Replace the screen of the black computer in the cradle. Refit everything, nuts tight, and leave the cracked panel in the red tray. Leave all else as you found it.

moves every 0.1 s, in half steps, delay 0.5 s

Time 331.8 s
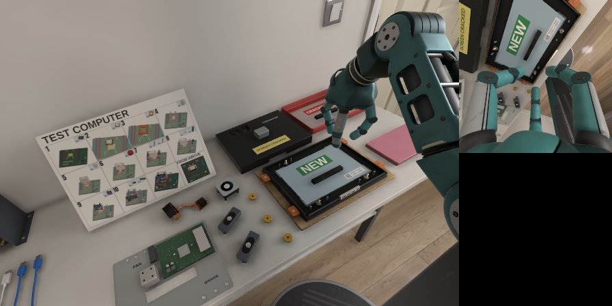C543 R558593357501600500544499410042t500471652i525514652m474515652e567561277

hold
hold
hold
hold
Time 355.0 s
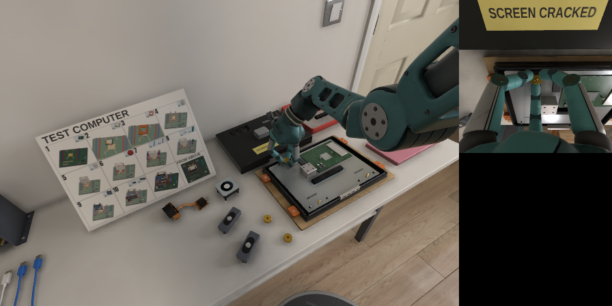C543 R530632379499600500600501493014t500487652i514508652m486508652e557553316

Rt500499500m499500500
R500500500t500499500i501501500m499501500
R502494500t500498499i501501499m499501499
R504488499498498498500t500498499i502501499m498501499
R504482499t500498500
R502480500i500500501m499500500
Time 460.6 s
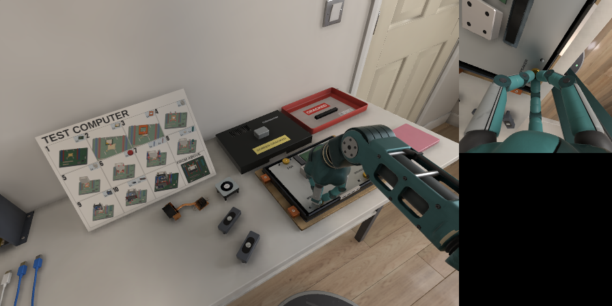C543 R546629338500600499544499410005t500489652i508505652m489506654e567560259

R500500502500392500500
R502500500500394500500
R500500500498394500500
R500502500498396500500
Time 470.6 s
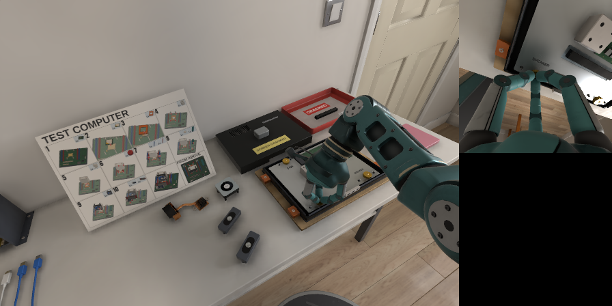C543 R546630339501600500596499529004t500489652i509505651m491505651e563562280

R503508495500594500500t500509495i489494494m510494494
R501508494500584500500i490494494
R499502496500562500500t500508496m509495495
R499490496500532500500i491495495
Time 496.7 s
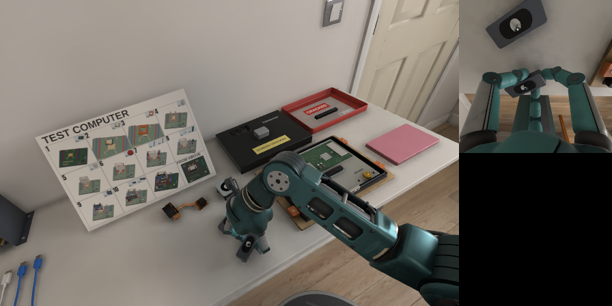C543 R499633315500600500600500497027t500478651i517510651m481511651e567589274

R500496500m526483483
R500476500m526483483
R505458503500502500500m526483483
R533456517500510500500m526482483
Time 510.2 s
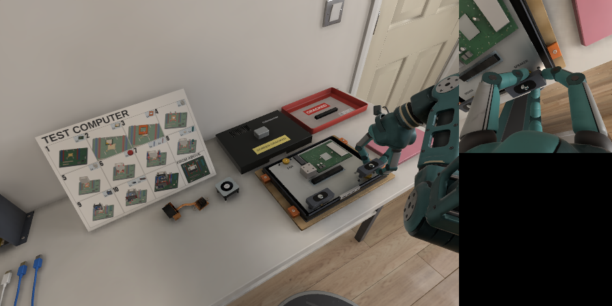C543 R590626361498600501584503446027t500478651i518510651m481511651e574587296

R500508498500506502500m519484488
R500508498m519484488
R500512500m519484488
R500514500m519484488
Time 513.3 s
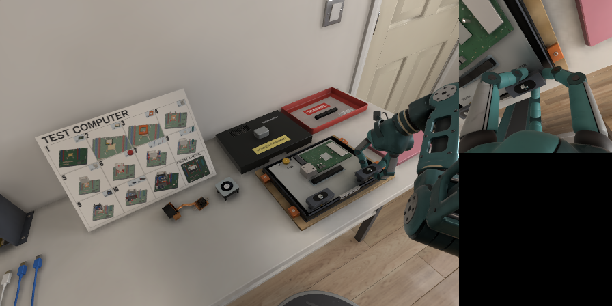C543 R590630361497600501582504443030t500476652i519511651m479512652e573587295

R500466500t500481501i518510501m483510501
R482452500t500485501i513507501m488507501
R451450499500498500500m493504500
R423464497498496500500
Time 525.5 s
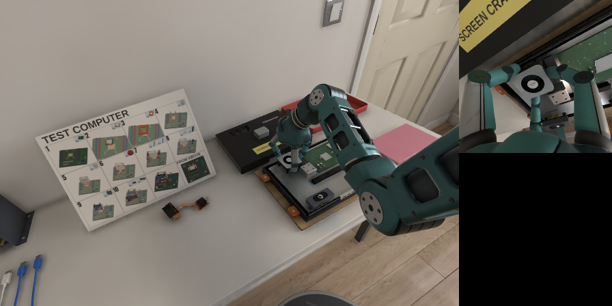C543 R534631376498600500583502444055t500462651i525514649m465520651e559585303

R498494500t500513497i488493496m518490495
R498492500t500501500i499500500m500500501
Rt500499500i501500500m499500500
Rt500499499i501501499m499500499
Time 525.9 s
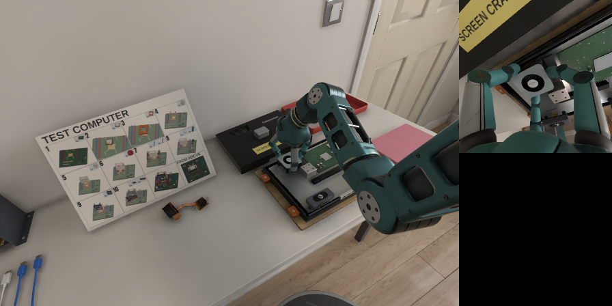C543 R534631376499600499583500444055t500462651i525514649m465520652e559586303

Rt500499499i501501499m499501499
R500494500t500498500i501501500m499501500
R500490500t500494500i510506501m496503500
R500484500t500494501i513507502
R500476500t500497501i510506502
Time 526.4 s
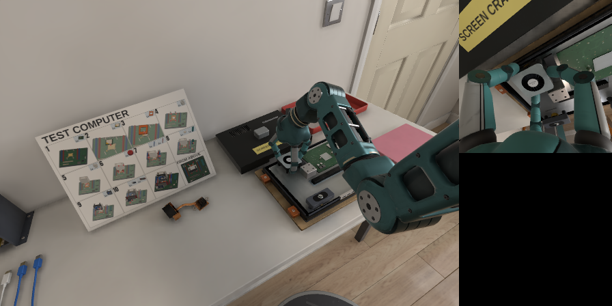C543 R534630376499600499583500444059t500460652i527515650m463521653e559585303

R500470500m500500501
R500478500
Rm501499500
hold
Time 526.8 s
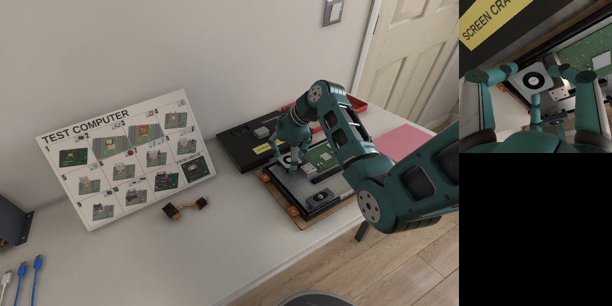C543 R533629376499600499583501445063t500458651i528516650m462522652e559585303

hold
hold
R491486496t500503500i498499500m502499500
R474472488500498500500t500508500i493496500m507496500
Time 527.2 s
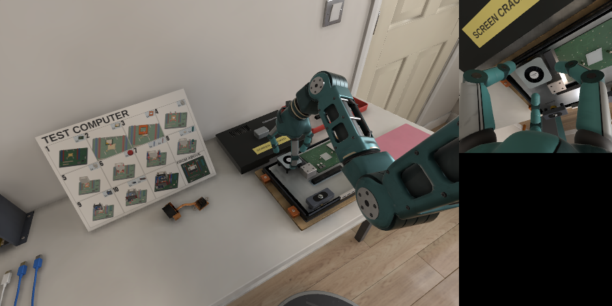C543 R533624376499600499583501444077t500453652i540523652m459524653e559585304

R444478477500494500500t500505500i496498500m504498500
R419492468500490500500t500511498i486492497m514492497
R404500463500488498500t500502500i499499500m501499500
R400502460500488500500t500504501i497498501m503498501
R400502460500488500500t500509498i489494497m511494497
R402502460502490500500t500525490i469482485m531482485
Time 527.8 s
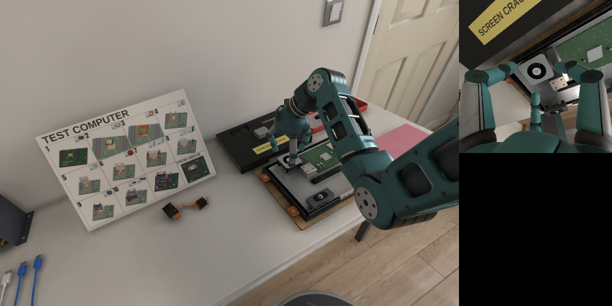C543 R531621375499600499583501445071t500457652i538522652m462522652e558585305

R402500462502490500500t500504499i496498499m504498499
R402500462500488502500t500491504i511507505m489506505
R400500462500488502500
R400502460500488500500t500493502
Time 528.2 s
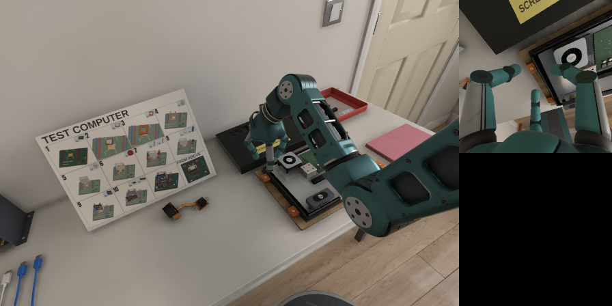C543 R515620369500600499587500451055t500463652i531518652m469518651e552585303

R400502460500490500500
R404504462500490500500
R417522467500490502500
R434542473500492502500
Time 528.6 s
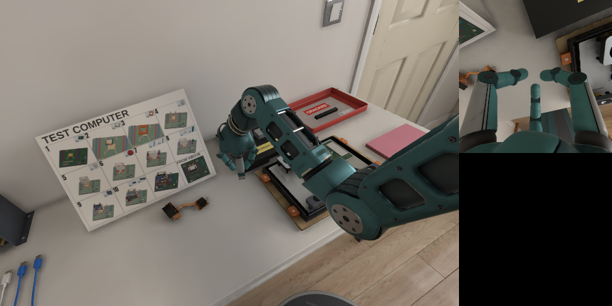C543 R494620361500600500591500458023t500477649i515509647m484509647e545584302

R465550484
R489544495
R502528500
hold
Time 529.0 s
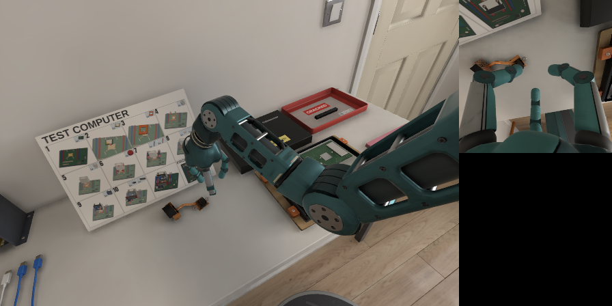C543 R473621352501600500594499465051t500466652i529517653m471517653e534580303

hold
hold
hold
R500512500502500500500t500505500i495497500m505497500
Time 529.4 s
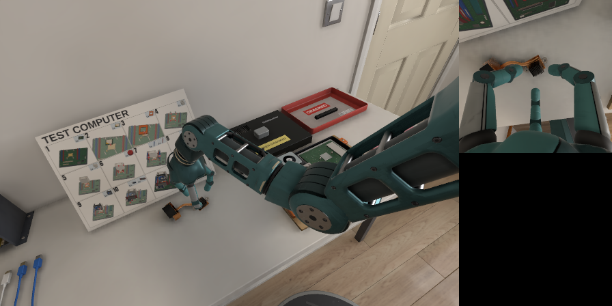C543 R461630348501600499595499470051t500466652i529517653m471517653e530579303

R500524498t500511500i490494500m510494500
R502528498t500512500i489494500m511494500
R502524500t500512500i489494500m511494500
R500514500t500503499i496497498m504498498
Rt500509496i486492493m514492493
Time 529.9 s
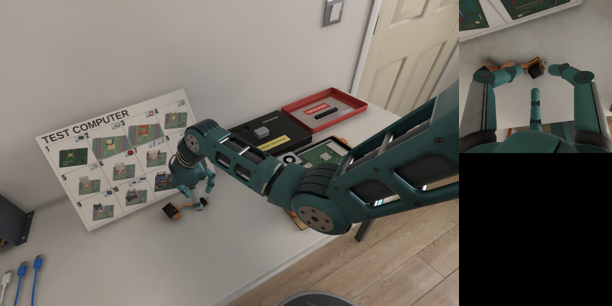C543 R462631348500600500595500470051t500466652i529517653m471517653e531579303

Rt500518490i477486485m524486484
Rt500525486i471483479m531482478
R500500500t500518491i478487486m524486485
Rt500516492i482489489m521488487
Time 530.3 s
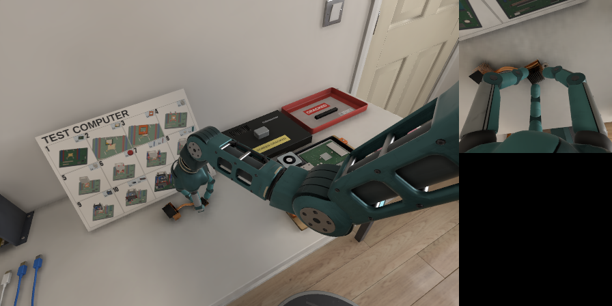C543 R462636348500600500595500470029t500477652i520512653m480511653e531579302

hold
hold
hold
hold
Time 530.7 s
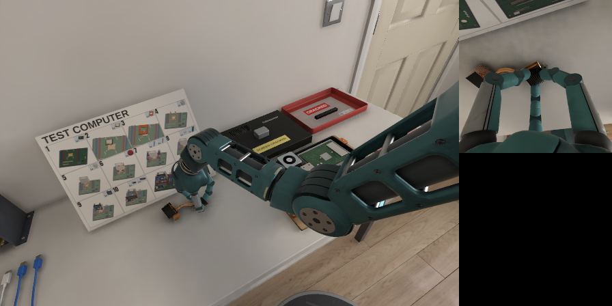C543 R462637348500600500595500470020t500481651i515508651m484509651e531579302

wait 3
R500488500i482489489m520487487
R500474500i482489489m520487487
R500470500i482489489m520486487
R500472500i482489489m520486487
R502482500t500519490i479487486m523485484
Rt500521489i477486484m526483482
R500500500t500523487i474484481m528481479
Rm528481479
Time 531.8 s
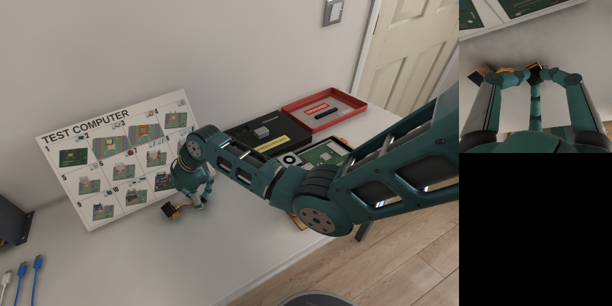C543 R462634348500600500595500470020t500481651i515508651m484509651e531579302

R500496500m528481479
R500474500i475485482m528481479
R504450501i475485482m528481479
R526438510500502500500i475485482m528481479
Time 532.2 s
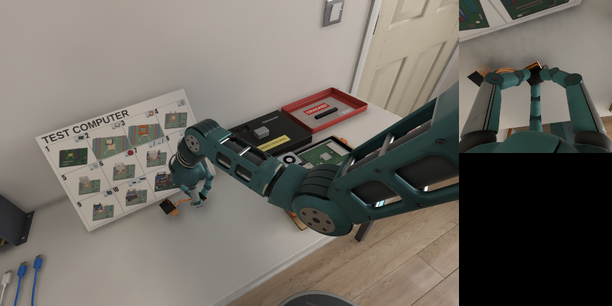C543 R462631348500600500595500470020t500481651i514508651m484509651e531579302

R555442518500504500500i475485482m528481479
R584464527498506500500i475484482m528481479
R604488531498508500500m528481478
R611500535500508500500i475484482m528480478
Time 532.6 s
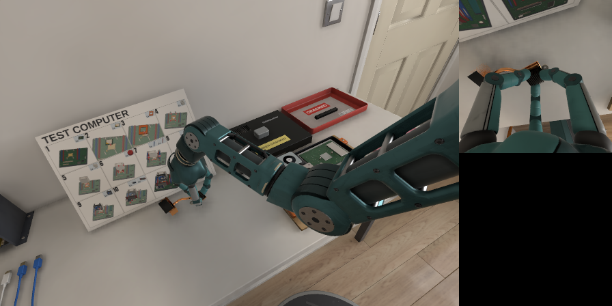C543 R462629348500600500595500470019t500481651i514508651m484509651e531579302

R611502535500508500500m528480479
R611500537498508500500m527480479
R611500535498508500500i475484483m527480479
R609500536500508500500i475484483m527480479
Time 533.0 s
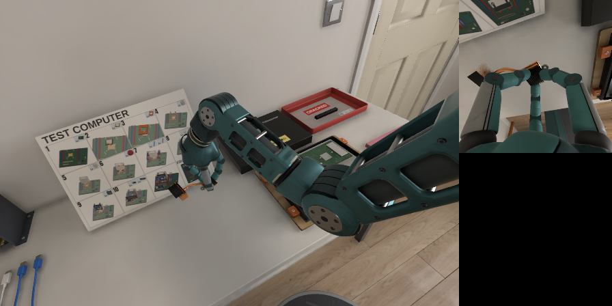C543 R475618352500600500594500466019t500481651i514508650m484509651e535581303

R611502535500510500500i475484483m527480479
R611502537500510500500i475484483m527480479
R609502534500508500500t499523486i475484482m527480478
R609500536500508500500i475484482m527479478
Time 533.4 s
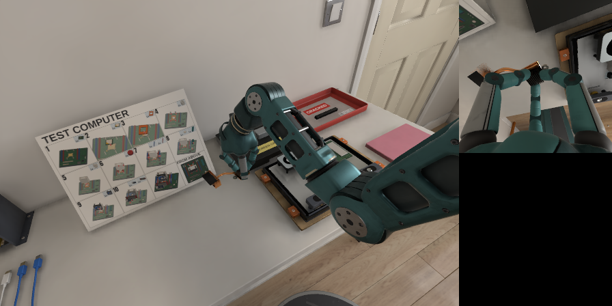C543 R498618359499600500592501461019t500481651i514508651m484509651e547584301

R611500535498508498500i476484483m527479479
R611500537498508498500i476484483m527479479
R609500536500508500500i476484483m527479479
R609502536500508500500i476485483m527479478
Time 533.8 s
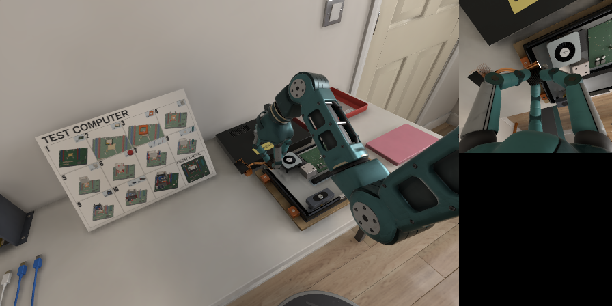C543 R519618366498600500589501455019t500481651i514508651m484509651e555586300

R602506531500508500500t499523487i476485483m527479478
R573518522500506500500i476485483m527479478
R540530513i476485483m527479478
R513524505i476485483m527479478
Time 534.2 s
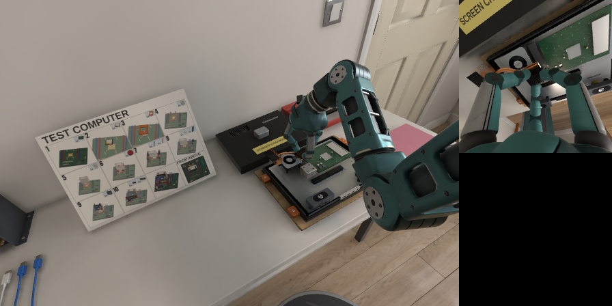C543 R542618373499600499587501450019t500481651i514508651m484509651e562585304

Rt499524486i476485483m527479478
Rt499524486i476485483m527479478
Rt499524486i476485483m527479478
Rt499524486i476485483m527479478
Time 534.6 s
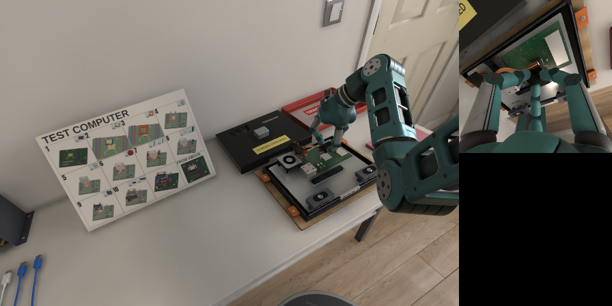C543 R563621380498600499584501446019t500481651i514508651m484509651e568583308

Rt499524486i476485484m527479478
R500500500t499524486i476485484m527478478
R500504500500502500500t499524486i477485484m527478478
R502508500500504500500t499524486i477485484m527478478
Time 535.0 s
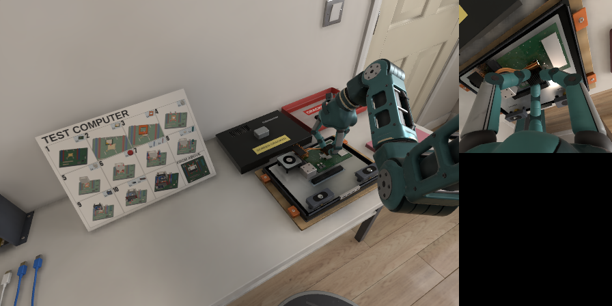C543 R564624380498600499584501446019t500481651i514508651m484509651e569583308

R502510500t499524486i477485484m527478478
R502514500t499524486i477485484m527478478
R500516500t499524486i477485484m527478478
R500516500t499524486i477485484m527478477
R500514500t499524486i477485484m527478477
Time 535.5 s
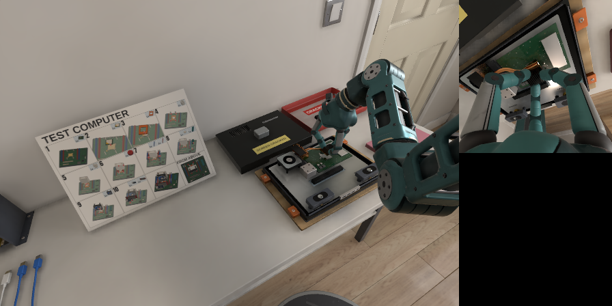C543 R564624380498600499584501445019t500481651i514508651m484509651e568583308

R500512498t499524486i477485485m527478478
R500518498t499524486i477485485m527478478
R500524500t499524486i477485485m527478478
R500530498t500522488i473484480m529483479
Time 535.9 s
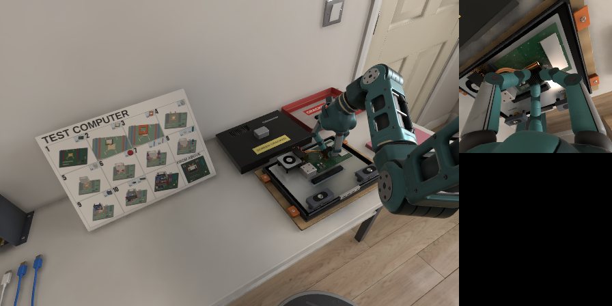C543 R564627380498600499583501444019t500481651i514508651m484509651e568584308

R500536498
R500540498
R500544498
hold
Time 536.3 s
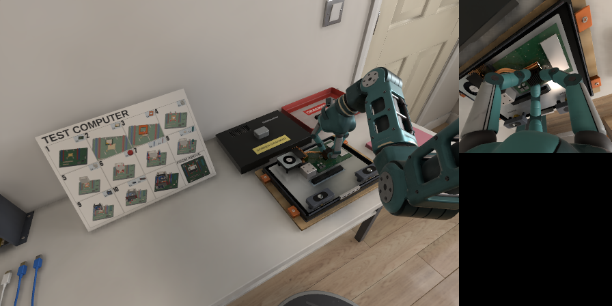C543 R564628381498600500583502444019t500482650i514508651m484509651e568584307

R498542498
R498530498
R498520498
R498512498
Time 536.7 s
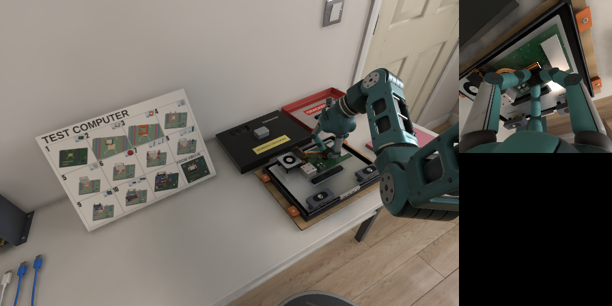C543 R564628381498600501583503444019t500482650i514508650m484509650e569584307

R498508498
R498506498
hold
hold
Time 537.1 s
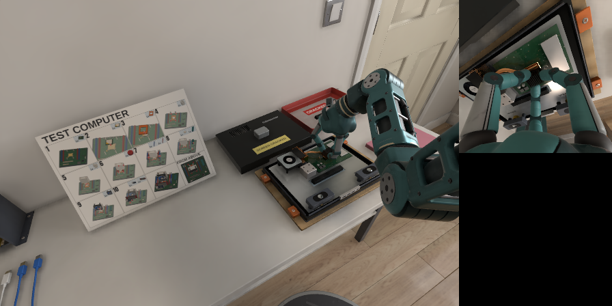C543 R564628381497600501583503444019t500482650i514508650m484509650e569584307

R498518498
R498528498
R498536498
R498544498
